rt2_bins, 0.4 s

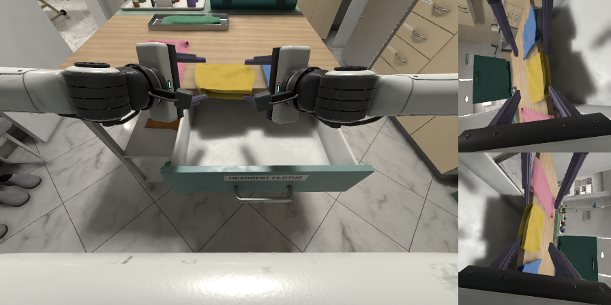R 546 -55 877, 82 38 -43, 47 0 88, 75. L 544 72 883, 82 -37 -43, -47 0 -88, 75. Base. Head 0 55. Camera 142 0 1132, 57 0 -82, 0 -100 0

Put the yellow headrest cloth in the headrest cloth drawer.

0 128 128 102 128 128 128 106 128 128 101 128 128 128 105 128 128 128 128 128
